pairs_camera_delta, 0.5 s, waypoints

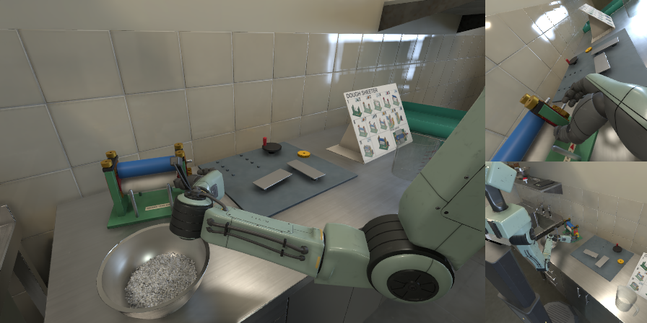R -151 51 682, -64 -4 76, 76 -17 63, 58, tips 19 19 148, 30 94 150, 8 97 151, -14 48 79. Base. Camera 448, -2 -89 -45

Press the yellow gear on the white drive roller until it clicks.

position x=+19 y=+1 z=-24 rotation rx=+0.1 ry=-0.1 rz=+0.0 grip=-1 thumb thumb_x=+0 thumb_y=-1 thumb_z=+0 index index_x=+1 index_y=+0 index_z=+0 middle middle_x=+0 middle_y=-3 middle_z=-1 ring ring_x=+0 ring_y=+0 ring_z=+0 | base forward=+0 left=+0 turn_left=+0.0
